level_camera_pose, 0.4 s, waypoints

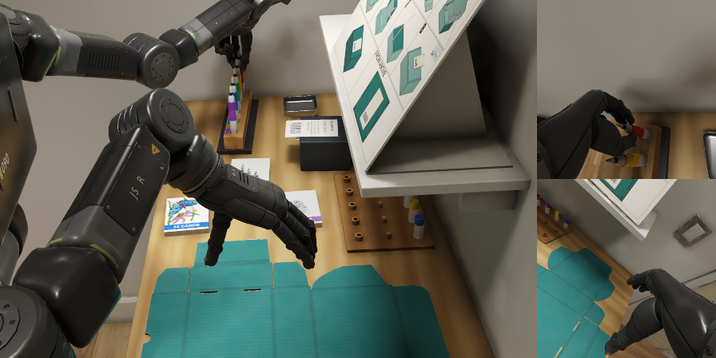R -39 545 682, 0 100 0, 100 0 9, 96, tips 15 -12 123, 21 106 124, 4 106 125, -13 107 122, -28 104 102. L -105 679 1594, 0 100 0, 57 0 -82, 13, tips 16 -31 124, 24 -60 125, 7 -59 125, -10 -40 66, -21 -39 60. Base. Camera 807, -3 54 84, 100 5 0
R490636420500600500600500509096t500500500i500500500m500500500r500500500l500500500 L474670648500600500557500418013t500500500i500500500m500500500r500500500l500500500 B500500500

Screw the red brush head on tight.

L474670648499600500545500411000t501486496i499506498m499507497r500500497l501500497 B499500500
